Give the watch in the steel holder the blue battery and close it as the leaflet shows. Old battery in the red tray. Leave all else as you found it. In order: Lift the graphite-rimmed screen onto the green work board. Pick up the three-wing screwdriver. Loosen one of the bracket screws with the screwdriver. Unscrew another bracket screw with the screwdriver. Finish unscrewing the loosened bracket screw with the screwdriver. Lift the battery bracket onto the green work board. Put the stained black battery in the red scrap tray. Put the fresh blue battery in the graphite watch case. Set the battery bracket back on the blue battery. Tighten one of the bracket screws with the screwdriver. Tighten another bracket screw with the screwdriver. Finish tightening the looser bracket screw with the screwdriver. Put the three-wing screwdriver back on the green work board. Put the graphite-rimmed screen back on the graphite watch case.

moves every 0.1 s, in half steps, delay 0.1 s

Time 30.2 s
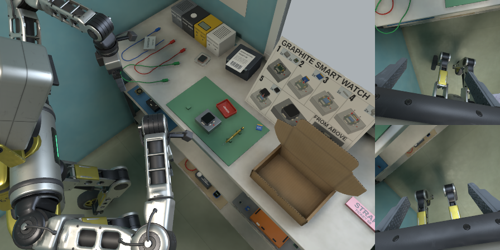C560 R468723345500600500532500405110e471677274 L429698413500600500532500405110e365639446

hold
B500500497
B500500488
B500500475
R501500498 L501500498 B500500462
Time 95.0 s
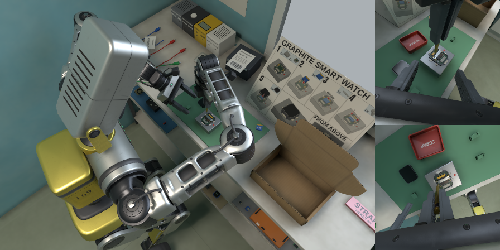C560 R505731404500600500553500415008e522674333 L491735407573562471463501407070e394685465

R496502503500392500500
R495502502500398500500
R497498501500436500500
R497494501500484500500
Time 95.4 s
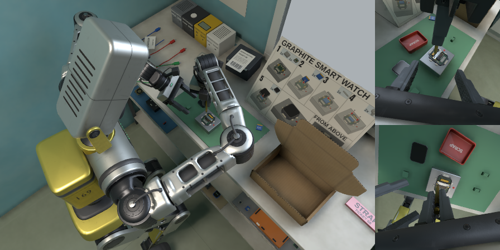C560 R505731404500600500597500477008e522676334 L491735407573562471463501407070e394685465

R500492500500540500500
R503496499500584500500e499486497
R505500498500604500500
R505500498500608500500
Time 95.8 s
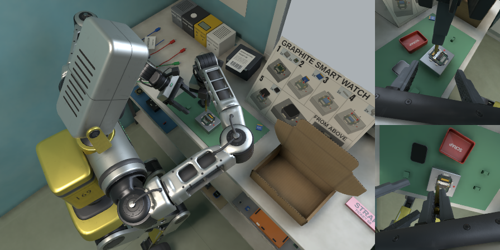C560 R504730404500600500590500457008e522675334 L491735407573562471463501407070e394685465

R504500497500610500500
R504500497500610500500
R503498495502608501500
R500498496500608500500
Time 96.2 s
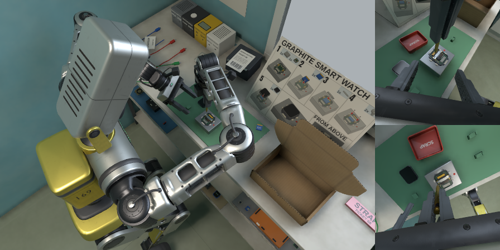C560 R505730404500600499532499405008e522673334 L491735407573562471463501407070e394685465

R499500497500608500500e497482496
R499502497500608500500
R497500496500608500500
R497498496500608500500
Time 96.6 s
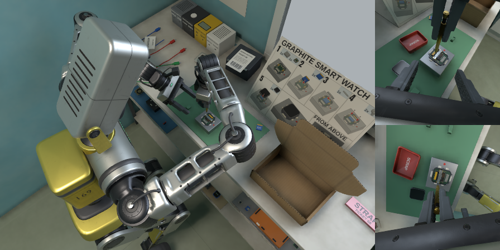C560 R505730403500600500454500411008e522670333 L491735407573562471463500407070e394685465

R496500498500608500500
R497500496500610500500
R496500498500610500500
R496500500500608500500
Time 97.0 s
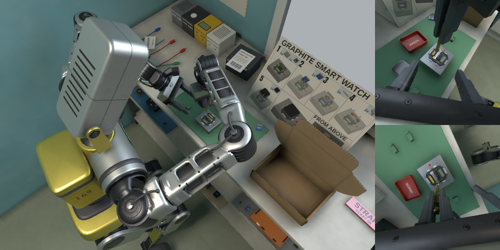C560 R505730402500600500404500471008e522668332 L491735407573562471463501407070e394685465

R495500502498608499500e491480504
R496498503498608499500
R497500501500608500500
R496500503500608500500
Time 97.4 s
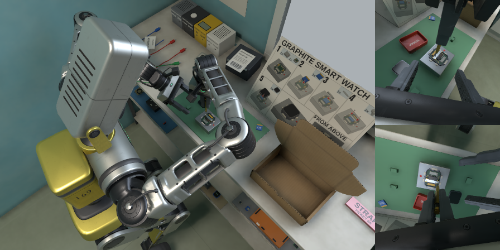C560 R504730402500600500413500549008e520664333 L491735407573562471463501407070e394685465

R497500501500610500500
R498498504500610500500e486476506
R498500504500608500500
R500500504500608500500
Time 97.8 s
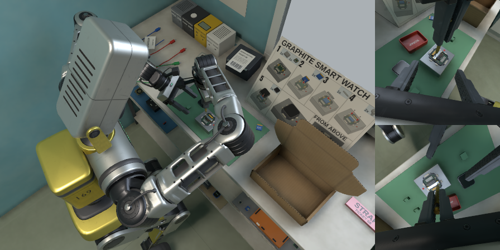C560 R503730403500600500475500597008e518660334 L491735407573562471463500407070e394685465

R501500503500608500500
R501500503500608500500
R502500505498608499500
R503498504500602500500
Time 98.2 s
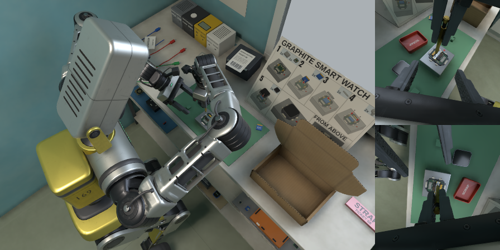C560 R503730403500600500552500586008e515656335 L491735407573562471463501407070e394685465

R502498501500564500500
R500500500500524500500
hold
hold
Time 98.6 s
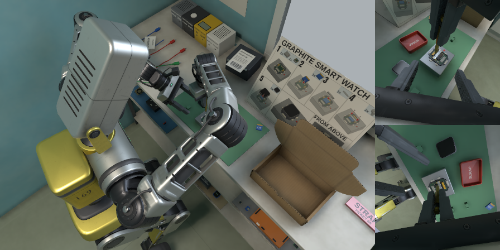C560 R504730404500600500586500551008e513653336 L491735407573562471463501407070e394685465

hold
R501500498
R503502499
R503506499
R500508500
hold
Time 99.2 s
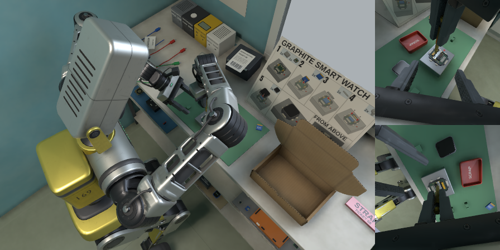C560 R504731404500600500586500551008e513654336 L491735407573562471463501407070e394685465

hold
hold
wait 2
R498504499500456500500
R496504498500410500500
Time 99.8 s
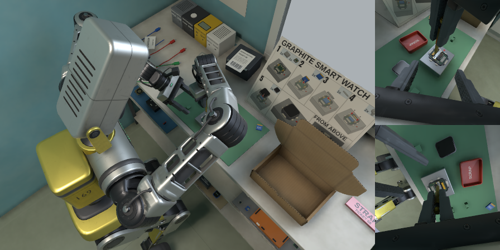C560 R504731404500600500584500554008e513654336 L491735407573562471463501407070e394685465

R499504497499392502500
R499504497499390502500
R500504496500390500500
R500504496500390500500
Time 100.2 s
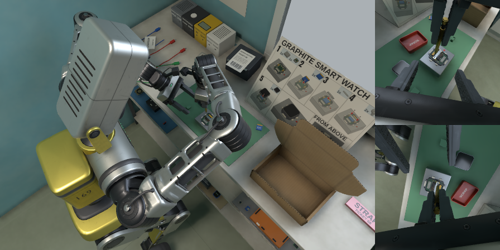C560 R504731403500600500522500598008e516658335 L491735407573562471463501407070e394685465

R502504496499390502500
R502504496499390502500
R502504496500390500500e509514496
R504504497500390500500
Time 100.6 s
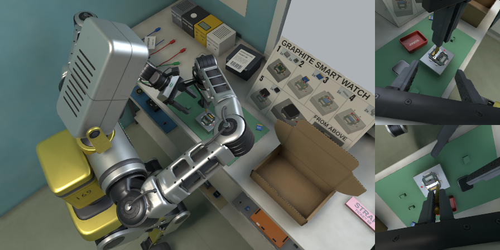C560 R504731403500600500445500584008e519662334 L491735407573562471463501407070e394685465

R504504497500390500500
R504504497500390500500
R504504497500390500500
R504504500500390500500
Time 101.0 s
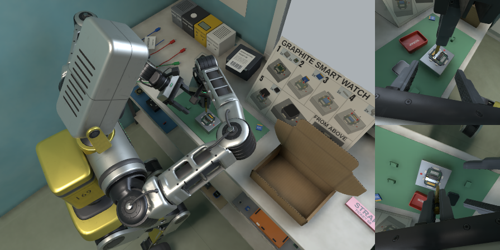C560 R504731402500600500402500518008e521665333 L491735407573562471463501407070e394685465

R504504500500390500500
R504504500500390500500
R504504502500390500500
R504504502500390500500
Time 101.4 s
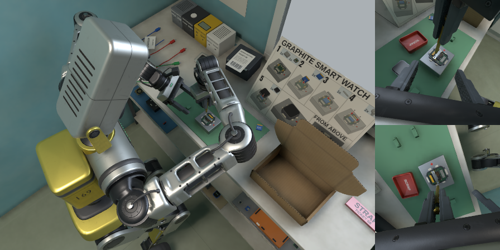C560 R505731402500600500419500442008e522669332 L491735407573562471463501407070e394685465

R503504504500390500500e500508504
R503504504500390500500
R503504504500390500500
R500504504500390500500
